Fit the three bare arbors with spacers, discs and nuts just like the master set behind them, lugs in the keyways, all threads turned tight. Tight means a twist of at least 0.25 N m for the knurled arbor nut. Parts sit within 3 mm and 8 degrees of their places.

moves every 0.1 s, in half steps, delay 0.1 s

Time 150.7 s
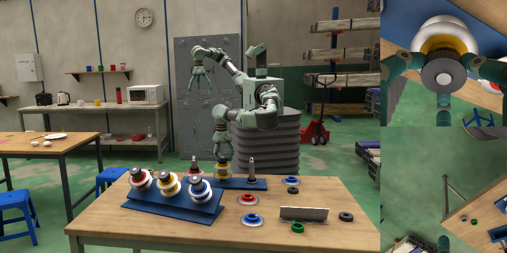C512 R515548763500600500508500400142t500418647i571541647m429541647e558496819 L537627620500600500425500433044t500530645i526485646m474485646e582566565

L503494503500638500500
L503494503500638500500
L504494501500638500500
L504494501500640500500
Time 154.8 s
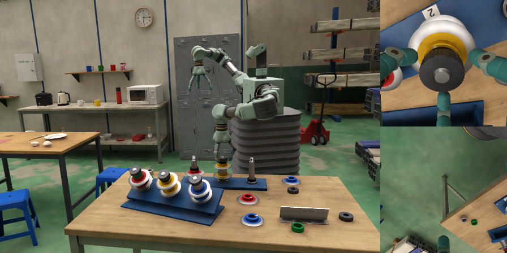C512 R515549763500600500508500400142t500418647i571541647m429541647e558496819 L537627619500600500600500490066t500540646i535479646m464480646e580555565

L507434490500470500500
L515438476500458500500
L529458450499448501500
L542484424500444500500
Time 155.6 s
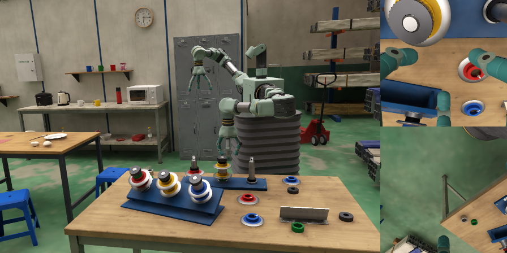C512 R515548763500600500508500400142t500418647i571541647m429541647e558496819 L545619603500600500593500536066t500540646i535479646m464480646e601553561

L557600391499444501500
Re497498497 L556606396499444501500e569510506
L552604406500444500500e550510506
L546598417499450501500e528510505
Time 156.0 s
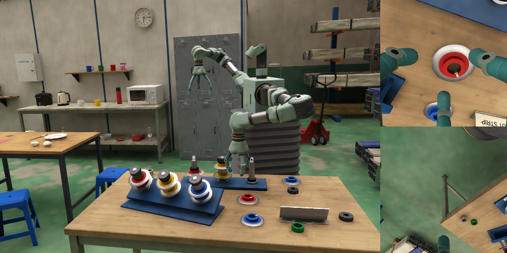C512 R515548763500600500508500400142t500418647i571541647m429541647e558496819 L555634584500600500577500564066t500540646i535479646m464480646e618555561

L537584438499462501500e509508503
L526566458497478500500
L514540480
hold
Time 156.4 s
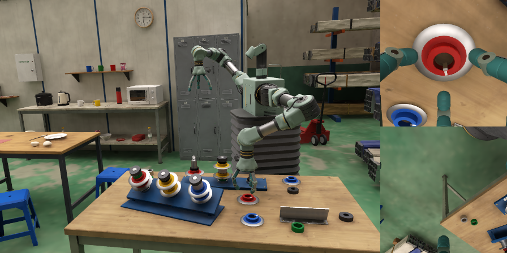C512 R515548763500600500508500400142t500418647i571541647m429541647e558496819 L561650573500600500560500580066t500540646i535479646m464480646e622556562

L503504500
L501498501500500500500
hold
hold
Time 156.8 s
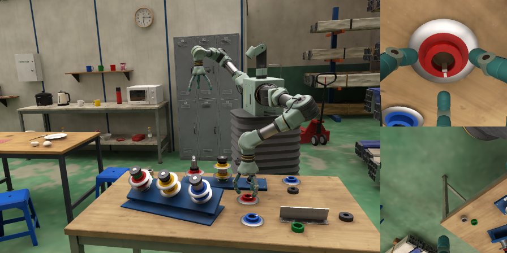C512 R515549763500600500508500400142t500418647i571541647m429541647e558496819 L562652571500600500558500581066t500540646i535479646m464480646e621556561

hold
hold
hold
L499496504
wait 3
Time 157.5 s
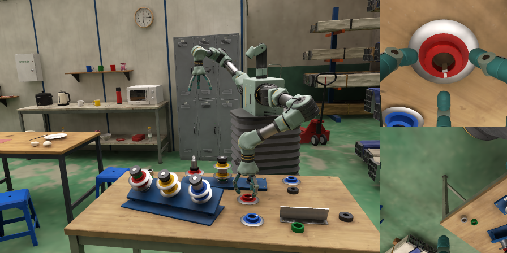C512 R515548763500600500508500400142t500418647i571541647m429541647e558496819 L561652572500600500558500581066t500540646i535479646m464480646e621556561

hold
L503508503
L504518504
L506528503
L504528501t500497500i497502500m503501500
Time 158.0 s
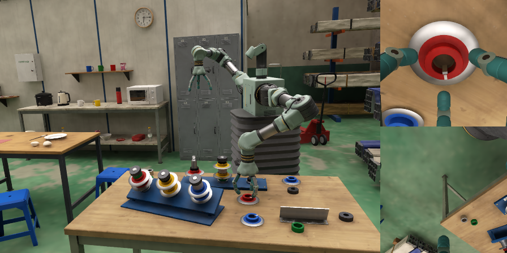C512 R515548763500600500508500400142t500418647i571541647m429541647e558496819 L561654572500600500559500581066t500540646i535479646m464480646e620556561

L503522500t500489500i490506500m510505500
L501514501
Lt500491500i491506500m510506500
Lt500495499i492505498m507504498
